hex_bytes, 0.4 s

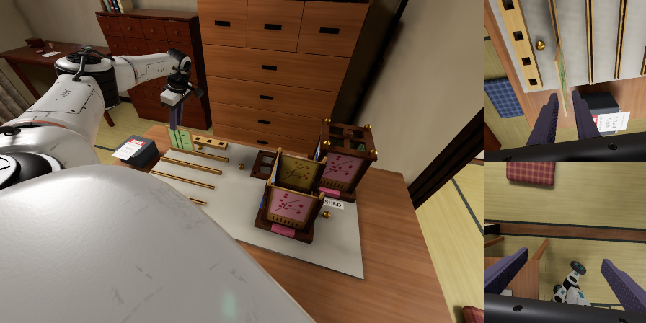R 632 121 -268, 0 100 0, -38 0 -92, 128. L -268 462 677, -28 96 9, -30 0 -95, 24. Base. Head 46 45. Camera 622, 0 70 71, 100 0 0

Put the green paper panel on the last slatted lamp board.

8008008008008008000008B67F29FE7F37E3804FFC800800800800800
